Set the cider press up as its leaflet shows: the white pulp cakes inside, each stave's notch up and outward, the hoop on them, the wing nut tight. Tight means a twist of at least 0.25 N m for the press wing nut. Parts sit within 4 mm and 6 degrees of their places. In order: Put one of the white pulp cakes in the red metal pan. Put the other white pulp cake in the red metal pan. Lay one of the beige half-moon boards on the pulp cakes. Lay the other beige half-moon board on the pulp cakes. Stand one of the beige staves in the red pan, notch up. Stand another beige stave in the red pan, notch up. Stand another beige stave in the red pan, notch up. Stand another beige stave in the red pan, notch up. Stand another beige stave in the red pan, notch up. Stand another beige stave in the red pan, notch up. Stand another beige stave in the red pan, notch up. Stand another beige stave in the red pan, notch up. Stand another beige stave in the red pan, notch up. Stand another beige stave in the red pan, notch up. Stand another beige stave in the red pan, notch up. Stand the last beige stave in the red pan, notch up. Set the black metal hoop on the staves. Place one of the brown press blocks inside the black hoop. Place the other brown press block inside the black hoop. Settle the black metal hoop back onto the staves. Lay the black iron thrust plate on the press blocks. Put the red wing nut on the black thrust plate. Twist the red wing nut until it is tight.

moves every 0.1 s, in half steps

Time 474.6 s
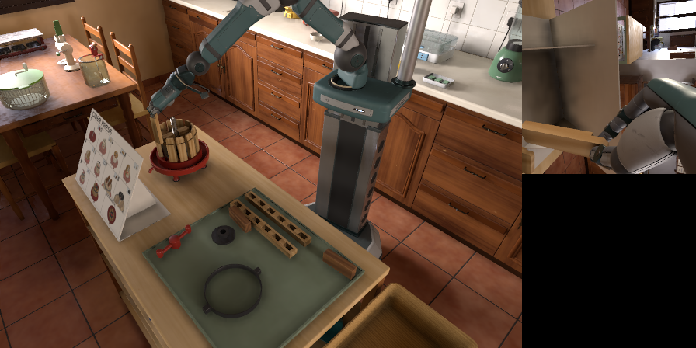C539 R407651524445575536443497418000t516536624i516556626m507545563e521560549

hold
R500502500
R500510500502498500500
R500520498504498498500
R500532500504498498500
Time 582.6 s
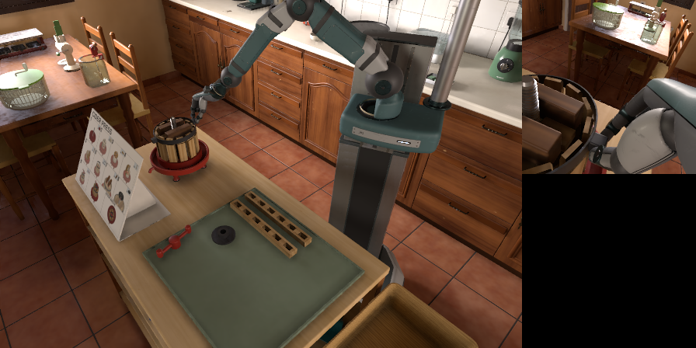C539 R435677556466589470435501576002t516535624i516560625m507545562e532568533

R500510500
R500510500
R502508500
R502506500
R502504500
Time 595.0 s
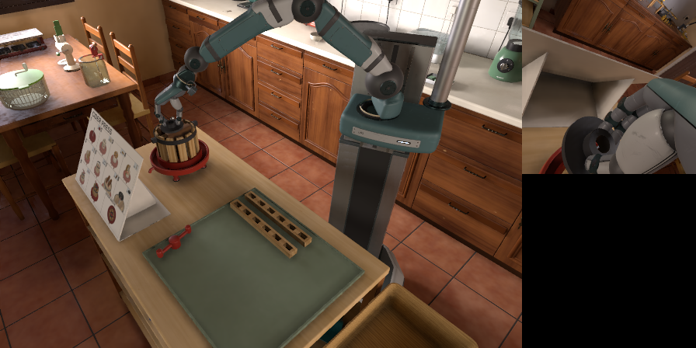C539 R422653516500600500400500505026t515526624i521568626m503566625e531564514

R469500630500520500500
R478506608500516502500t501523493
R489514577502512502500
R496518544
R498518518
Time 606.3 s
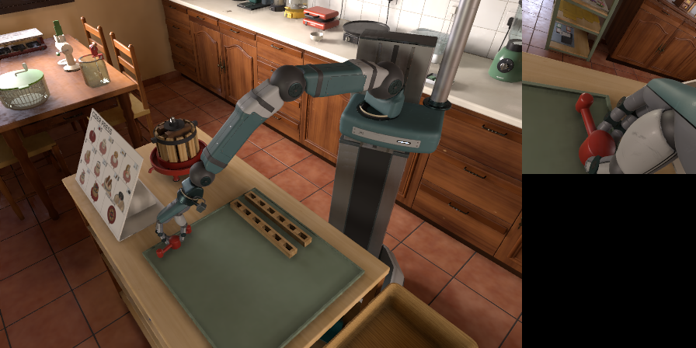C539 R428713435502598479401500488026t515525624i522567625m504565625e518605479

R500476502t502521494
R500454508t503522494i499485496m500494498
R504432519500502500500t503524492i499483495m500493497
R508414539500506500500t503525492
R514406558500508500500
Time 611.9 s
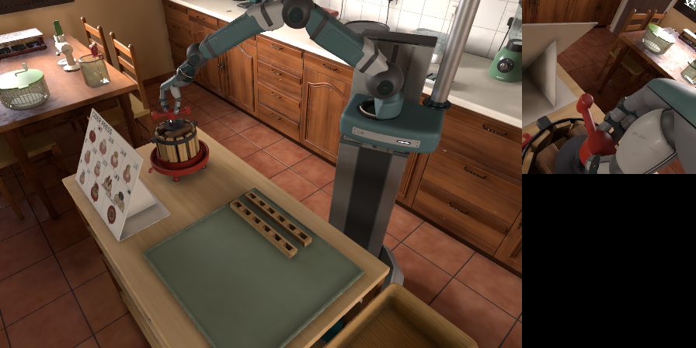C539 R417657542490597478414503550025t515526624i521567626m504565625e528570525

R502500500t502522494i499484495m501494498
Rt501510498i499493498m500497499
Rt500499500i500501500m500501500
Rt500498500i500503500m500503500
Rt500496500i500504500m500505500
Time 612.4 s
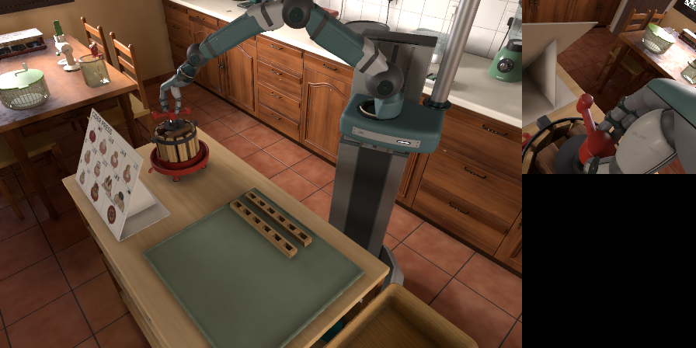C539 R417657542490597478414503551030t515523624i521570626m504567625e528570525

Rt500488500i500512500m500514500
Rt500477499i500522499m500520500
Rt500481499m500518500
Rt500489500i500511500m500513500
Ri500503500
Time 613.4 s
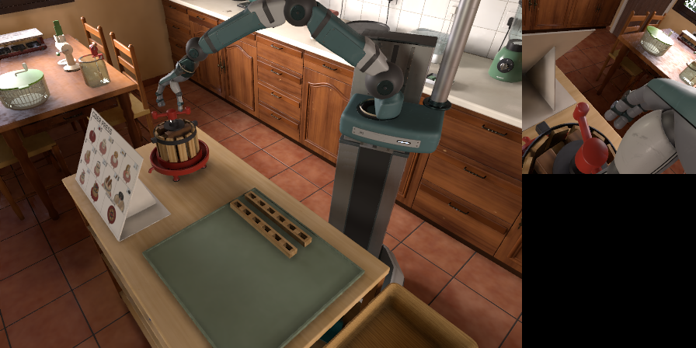C539 R417652541490597478414503550076t515501625i521592625m504592626e529569525

R500478500
hold
R500498500
hold
Rt500497500i500503500m500503500
R497500505507492504500t500495500i500505500m500505500
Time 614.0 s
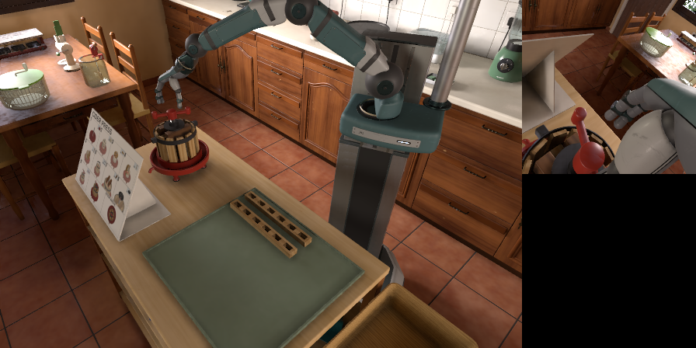C539 R416650541490597478414503550077t515501625i521593625m504593626e529568525

R491500512518484510500t500496500
R485504521530474521500
R481506531541468529500
R483514529539474527500
R489522522528484522500
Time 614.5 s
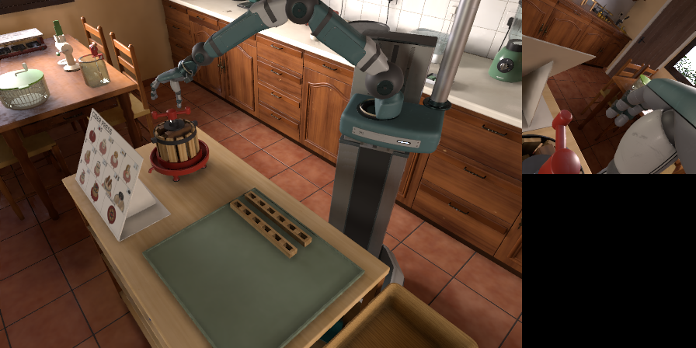C539 R412651548474597502407475527085t515497625i522597625m504597625e530568526

R493526513515492514500
R499522506
R505514497
R511506486500498500500
R513502476
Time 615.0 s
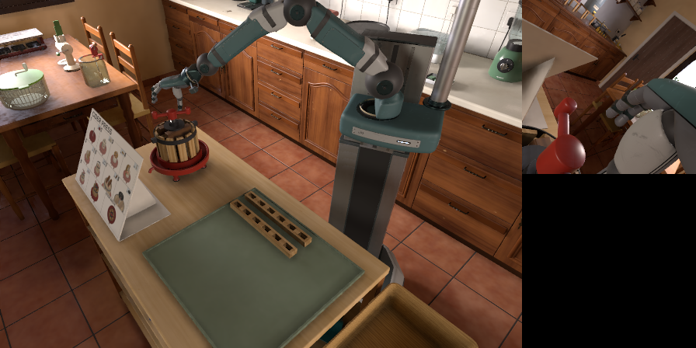C539 R412656549468595507408468521085t515497625i522597625m504597625e529569526

R513500470500496500500
R506500462500494500500
R498500454500494500500t502499500
R487500454500494500500
R476500458500494500500t502499499
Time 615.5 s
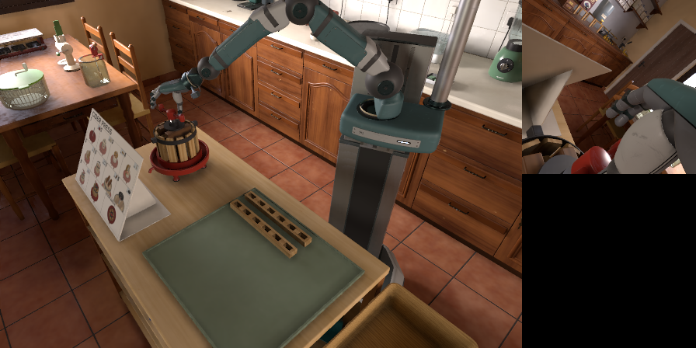C539 R412656539468594506407467516085t514497625i522597625m504597625e529567523

R464502468500494500500
R455502480t503501500
R452500494
R453500508
R458500524500502500500t502503501
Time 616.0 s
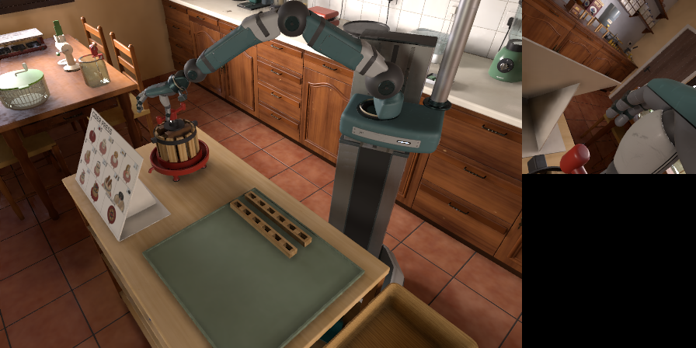C539 R401657535468595505406468513088t516494624i522597625m504597625e523576521

R467500538500506500500t501504501
R480500547500506502500t499504501
R495500552500508502500
R512500550500508502500t497503500
R523500544502506500500
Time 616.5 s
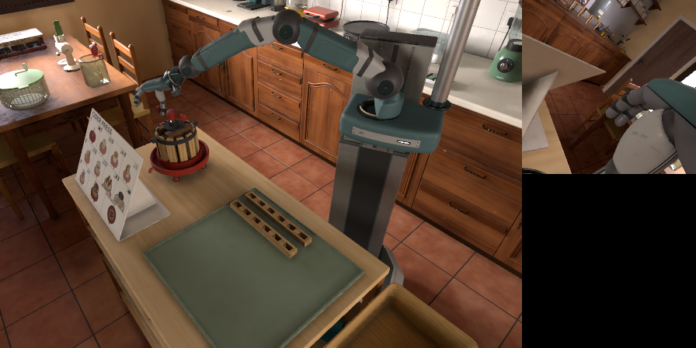C539 R397657547468595506407468519084t518498625i522597625m504597625e521582526

R533500536502506500500t496501500
R542502524500504500500t496499500
R547502508t496498500
R546500496t497497499
R541500482t498496499
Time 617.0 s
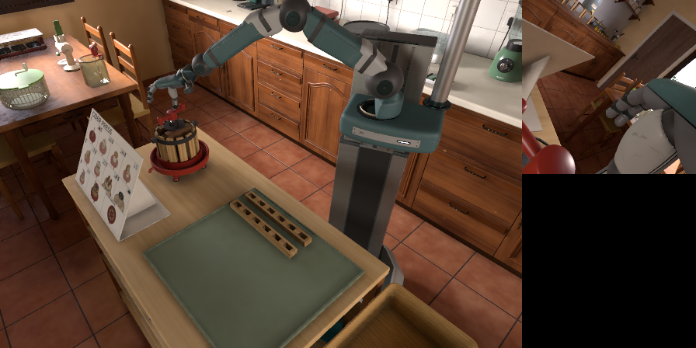C539 R408657552468594508408467522082t514500625i522597625m504597625e527573528

R535502471500496500500t499496499
R525502460500494498500t500495499
R514500456500494498500t501495499
R500500453498494500500t502496500
R488502452498494500500t503497500
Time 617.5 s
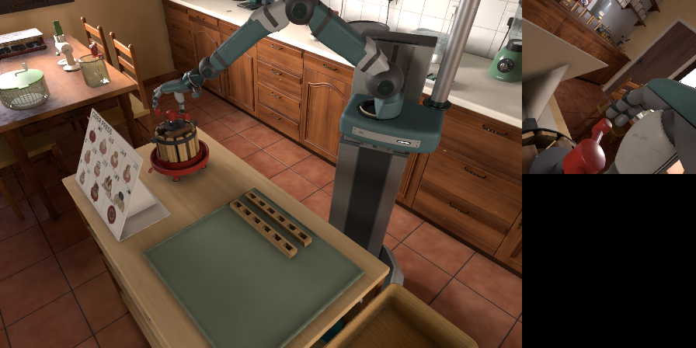C539 R413657542468594506407467518086t512495624i522597625m504597625e529567524

R476502458500492500500t504499500
R467500464500494500500
R458500478500496500500t504502501
R453500492
R454500506t503504501
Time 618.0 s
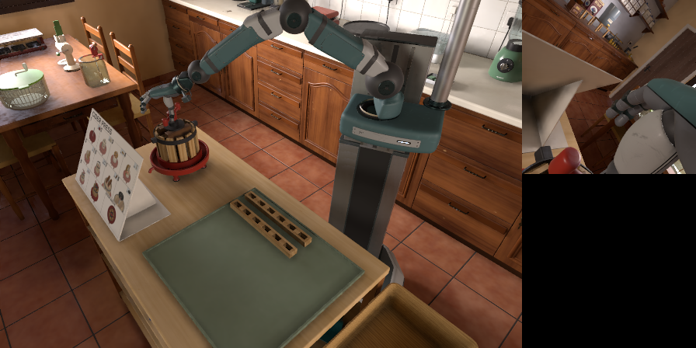C539 R404658534468595505406468513089t516493624i522597625m504597625e524574521

R456500521500502502500t502505501
R466500535500504502500
R478500546500506500500t499505501
R493500552500508500500
R507500553500508502500t497504500
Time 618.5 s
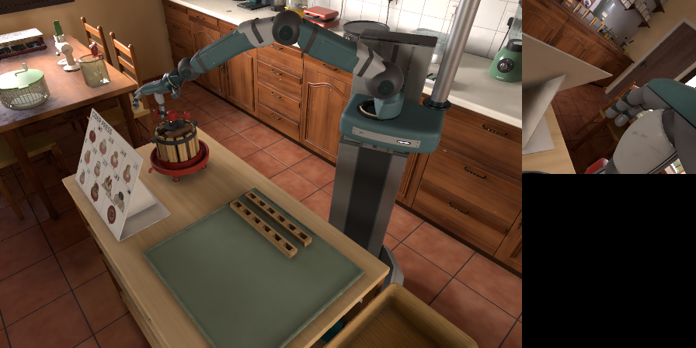C539 R396658544469595506407468517085t518497625i522597625m504597625e520582525

R521500545500506502500t496502500
R533500538502506500500
R542500524t496499500
R546502512500502500500t496498499
R546502498t497497499
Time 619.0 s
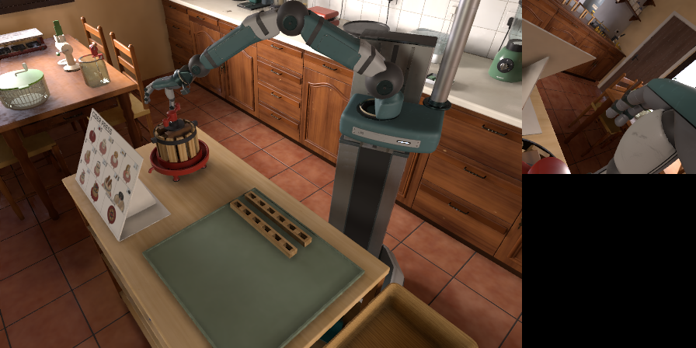C539 R405658552468594508408467522081t515501625i522597625m504597625e525575528

R542502485t498496499
R530500484t499495499
R512500492t500495499
Rt501497500
hold
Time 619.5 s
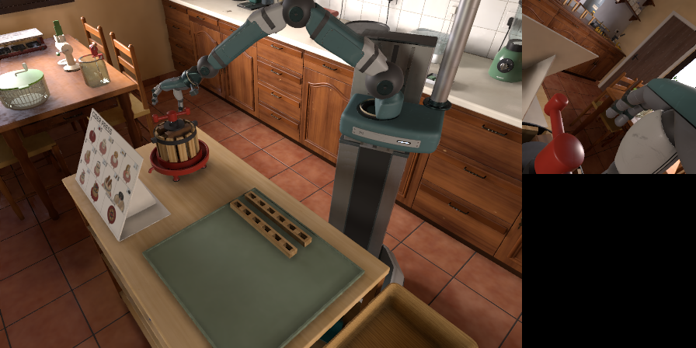C539 R411658550468594507408467522085t513497624i522597625m504597625e528570527

Rt502499500
R507500487500498500500t503499500
R515500470500496500500
R513500458500494500500t504499500
R506500452500494500500
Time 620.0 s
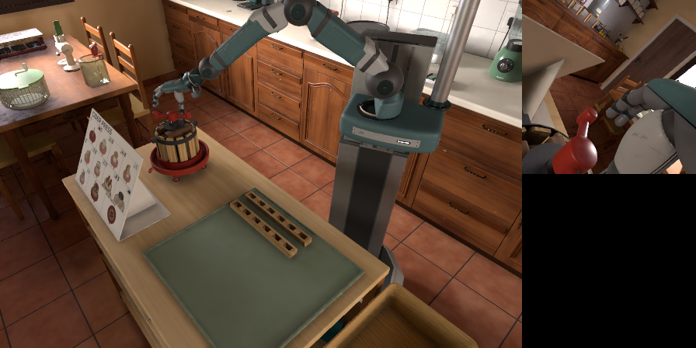C539 R413658545468594507407467519086t514496624i522597625m504597625e529568525

R492500453500492500500
R478500458500494500500t503500500
R467502464498494500500
R458502475500496500500
R455500490500498500500t502502500
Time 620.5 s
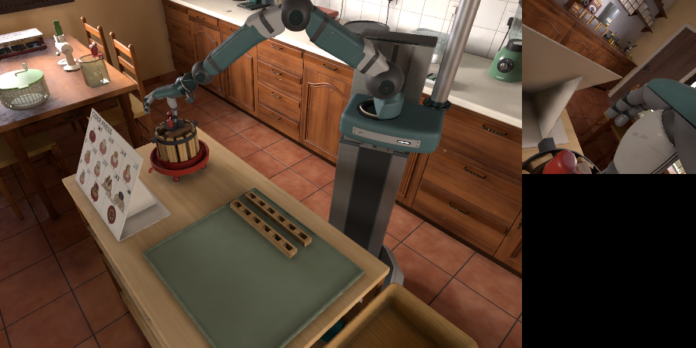C539 R407658534468595505406467513088t516494624i522597625m504597625e526572521

R454500504
R457500519500502500500t501503501
R462500533500504500500t500504501
R476500544500506502500t499504501
R489500551500506502500t498504501
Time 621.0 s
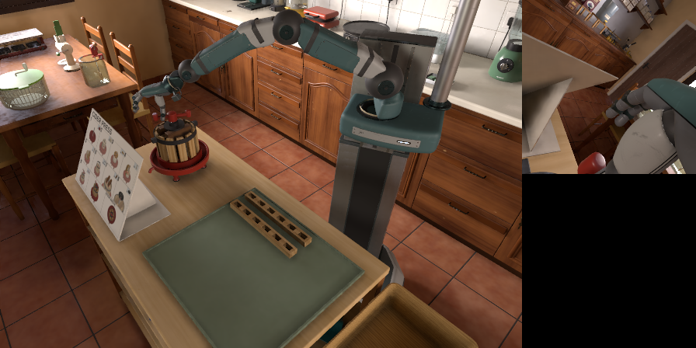C539 R397659540468595505407468516086t518496624i522597625m504597625e520582524

R505500552500508502500
R518502547500506500500t497502500
R533502538502506500500t496501500
R541500527
R544500514500504500500t496498499
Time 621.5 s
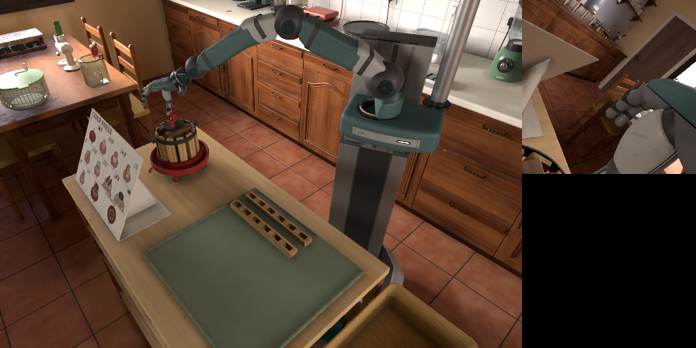C539 R402659552468594507408467521082t516500625i522597625m504597625e523578528

R545500502
R542502487t498496499
R539502474500496498500
R529500463500494498500t500495499
R518500457500494500500
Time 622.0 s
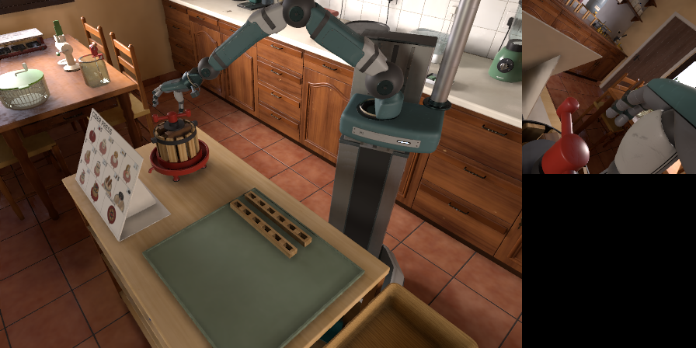C539 R413659547468595507408467520084t513498624i522597625m504597625e528569526

R506502454500494500500t502496499
R494502452500492500500
R481500457500494500500t503498500
R469500463498494500500t504499501
R459500473
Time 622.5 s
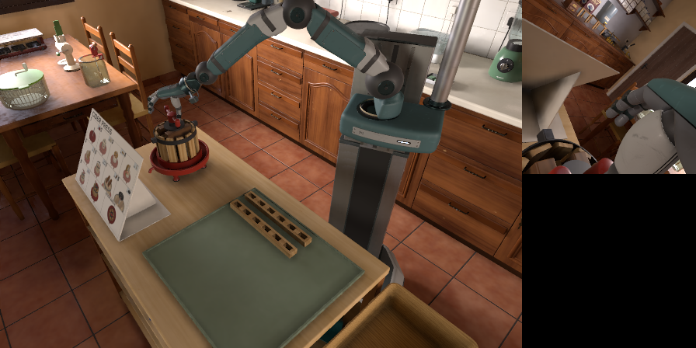C539 R410659536468594505407467514089t513493623i522597625m504597625e527570522

R454500486500496500500t504502501
R452500502t503504501
R455500517500502500500t502505501
R463500531500504502500t501505501
R472500543500506502500t500505501
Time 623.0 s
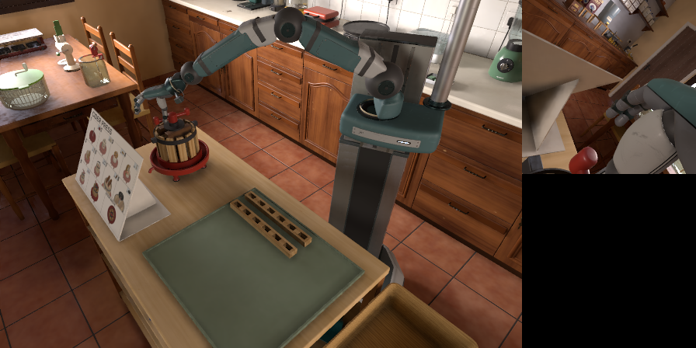C539 R398660537468595505406468514087t518494624i522597625m504597625e521581523

R485500550500506502500t499505501
R500500555500508500500t498504500
R516502550500508500500t497503500
R529502545500506500500t496501500
R542500532502506500500t496500500
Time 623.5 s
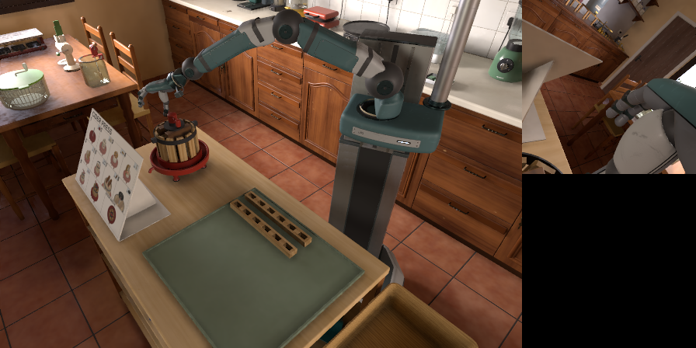C539 R399660551469595507408468521082t517500625i522597625m504597625e521582528

R549500519t496499499
R550500505500502500500t497497499
R549502490
R539502480500498498500t498495499
R528500475t499495499
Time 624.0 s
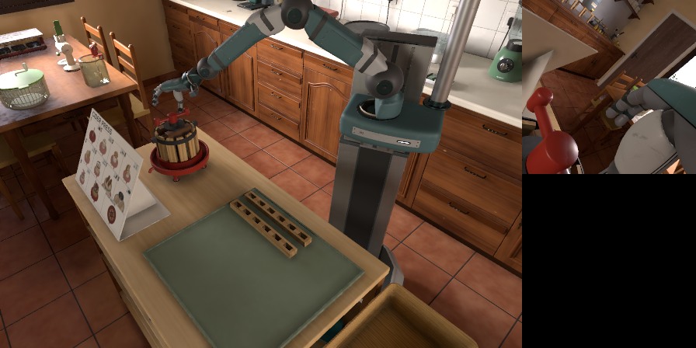C539 R412660551468594508408467522083t513499624i522597625m504597625e528571527

R518500475500498500500t500496500
R511500480500498500500t501497500
R507502485t502497500
R502500490t503498500
hold
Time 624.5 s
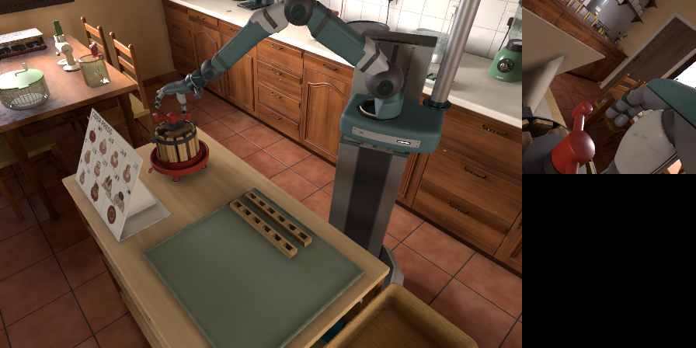C539 R415660547468594507408467520086t513496624i522597625m504597625e529569526

R500500498500500500500t503499500
hold
Rt502500500
Rt502501500
hold
hold
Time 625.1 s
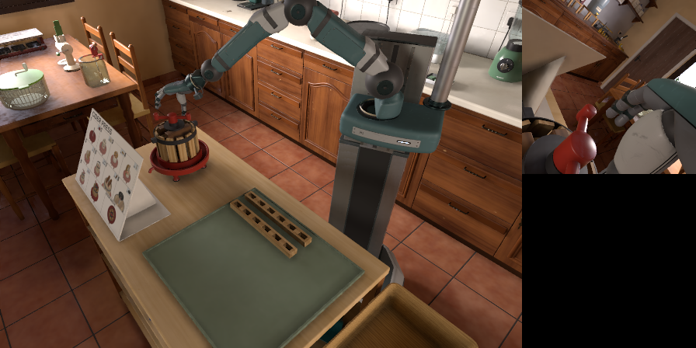C539 R415660546468595507408467520086t515496624i522597625m504597625e529568525

Rt502501500
R500498498
R502498492500498500500
R503500488
R503500488
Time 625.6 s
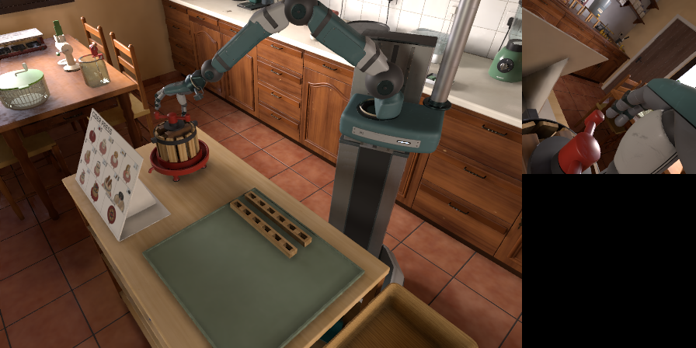C539 R415660544468595507407467519085t515497624i522597625m504597625e529568525

R500500490500498500500
R500500490
R500500490
R499498487500498500500
R499498487
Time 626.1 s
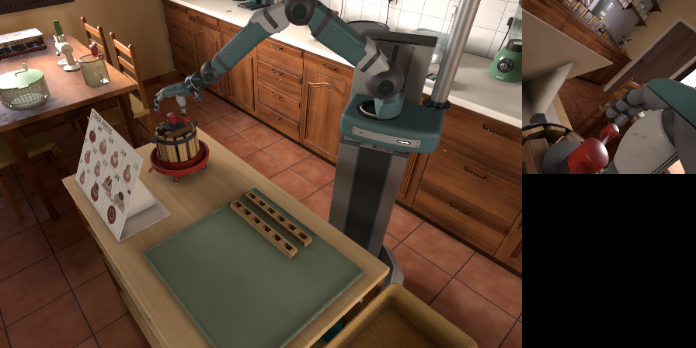C539 R415660541468595506407467517085t515497624i522597625m504597625e529568524

R498500489
R498500489500498500500
R496500489
R494500489
R494500489
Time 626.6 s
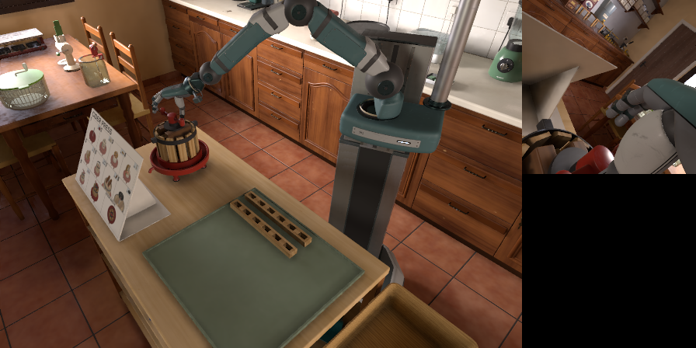C539 R414660538468595506407467516085t515497624i522597625m504597625e529568523

R496500489500498500500
R496500491
R494500490
R492500490t502500501
R492500492500498500500
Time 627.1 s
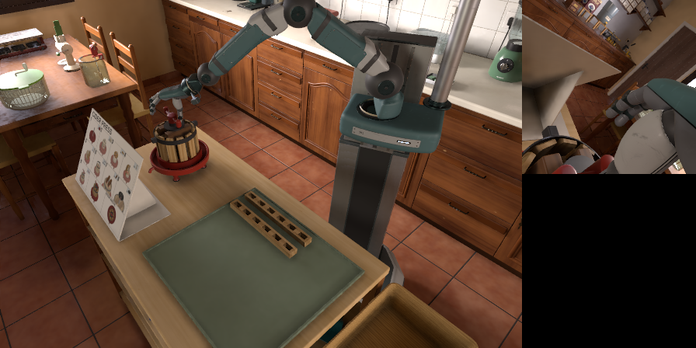C539 R412660536468595505407467515087t515495624i522597625m504597625e528569522

R492498492
R492500492t503503501
R492500492t503504501
R489500494500500500500t504505501
R487500493t505506501
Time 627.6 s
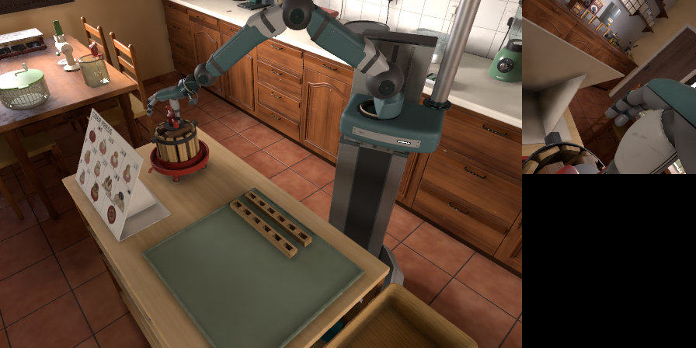C539 R410660534468595505406468513090t512492624i522597625m504597625e527570521

R487500493500500500500t506507501
R500500500t507509501
Rt508510502
Rt509510502
hold
Rt509509502
Rt509510502
hold
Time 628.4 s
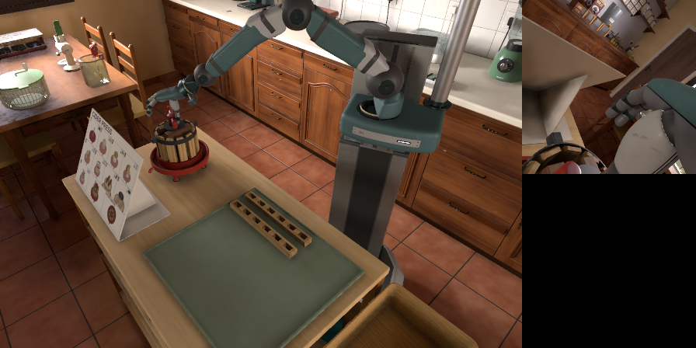C539 R410660534468595505406468512087t513495624i522597625m504597625e527570521

Rt510511502
R494500499
R492500498
R490498498t510511501
Rt511512501
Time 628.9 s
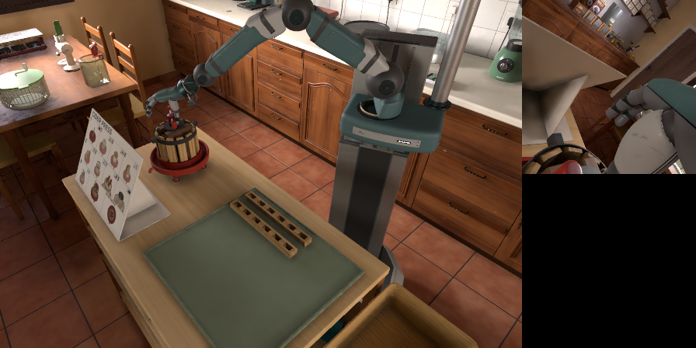C539 R410660533469595505406468512087t513495624i522597625m504597625e526571521

hold
hold
R494498501t512514502
hold
hold
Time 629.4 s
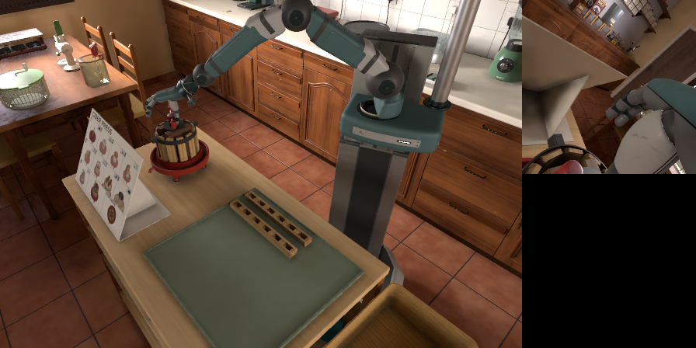C539 R410660533469595505406468512087t513495624i522597625m504597625e526571521

R499498504t513515502
R505496507
R508490510t513515502
R508478512498504502500
R504458509t508512501
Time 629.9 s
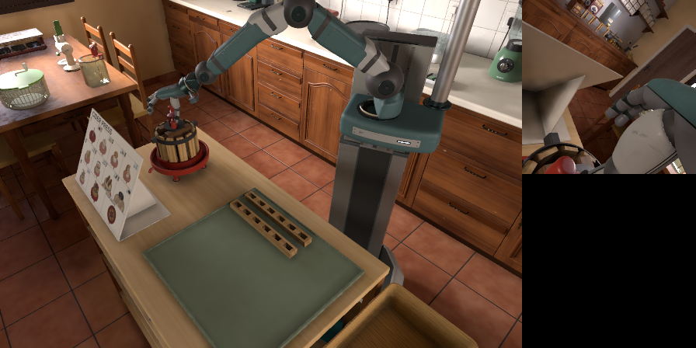C539 R411657534468595505406468513079t524503625i522597625m504597625e528569521

R501448504t504510501
R503446497500500500500t498501500
R508450483500498498500t492491499
R515466448499492496500t491488499
R522482417499488494500t493490499
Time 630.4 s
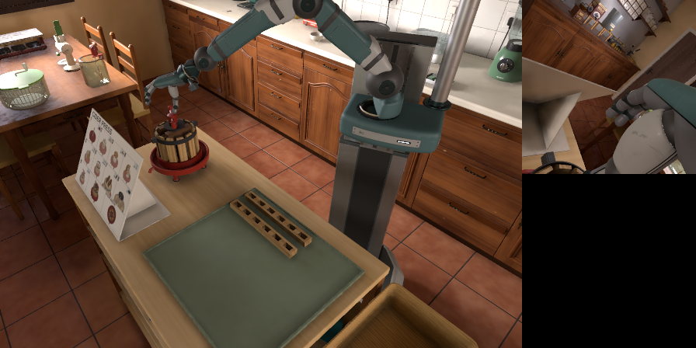C539 R414645526470595503405470510082t518500625i522597625m504597625e534562518

R529490398500484492500t496495499
R534494391500482492500
R540496392500482492500
R542496394500484492500
R545496395500484492500
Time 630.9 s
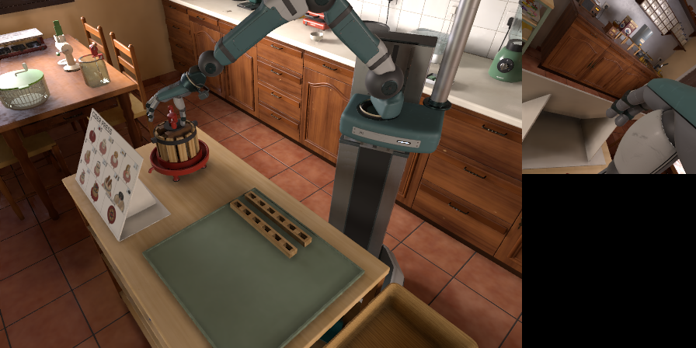C539 R424644498476597499403476494085t515497624i522597625m504597625e540555509

R549496398500484492500
R552496401500482490500
R554498403500482490500
R557496408500484492500
R560496411502484492500
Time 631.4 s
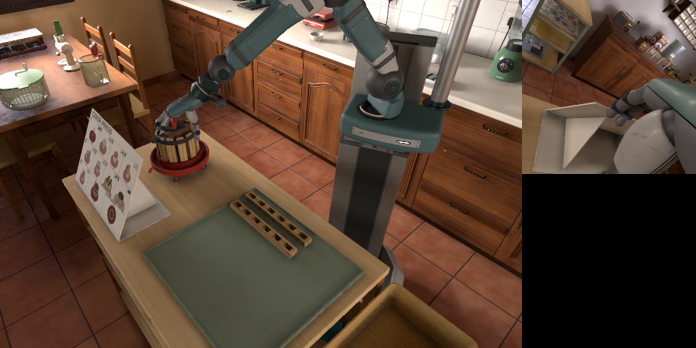C539 R439643473484599497404484479085t515497624i522597625m504597625e547550501

R564496414502482490500
R565496416502482490500
R567496420502484492500
R568496423502484492500
R571496428502482490500
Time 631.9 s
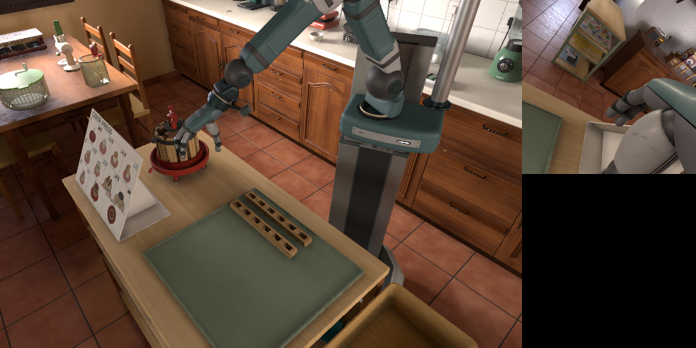C539 R458642452492600497408492463085t515497624i522597625m504597625e556546496

R573496430504482491500
R576496435504484491500
R575498439502484492500
R562498450501486494500
R545498465503490495500
